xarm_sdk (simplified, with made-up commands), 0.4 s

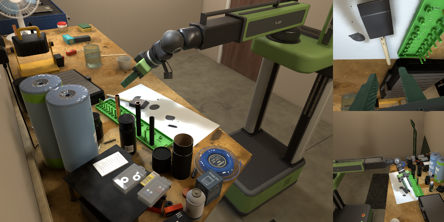R 841 -90 99, 40 -56 -72, 81 58 0, 39. Camera 1192 719 572, -45 -68 -57, -85 53 3
arm.set_servo_cartesian([841.1, -89.7, 98.5, -179.8, 43.8, 125.9])
arm.set_gripper_position(300)

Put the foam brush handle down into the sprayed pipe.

arm.set_servo_cartesian([840.9, -89.6, 51.0, -179.7, 43.9, 125.9])
